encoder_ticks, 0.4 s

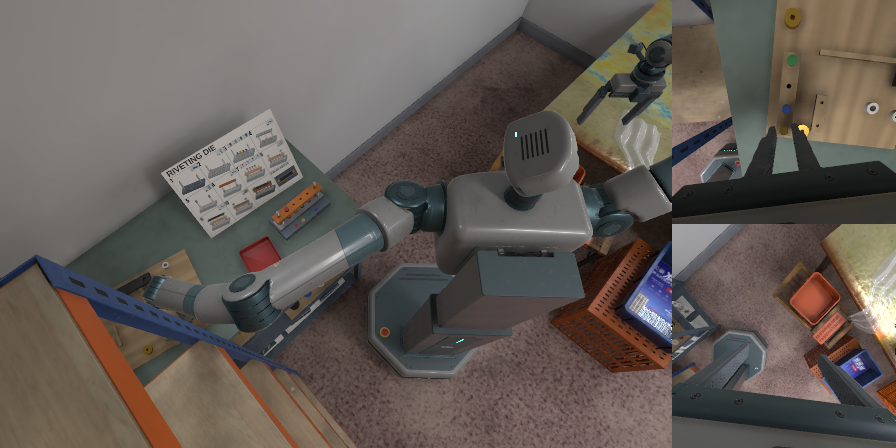R joints -13 137 4 121 -52 59 -153, 451 -413 314, 0 0 -100, 0 -100 0, 128. L joints 73 132 -118 71 118 -57 66, -132 863 65, 0 0 -100, 66 75 -1, 28. Torso joints 754. Base. Camera -356 377 1253, 42 4 -91, 3 -100 -3
1898,3611,2095,3420,1456,2716,309,128,2876,3553,704,2854,3393,1395,2796,28,754,0,0,2048

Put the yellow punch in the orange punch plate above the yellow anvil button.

1898,3611,2095,3420,1456,2716,309,128,2881,3550,699,2851,3392,1398,2796,28,754,0,0,2048
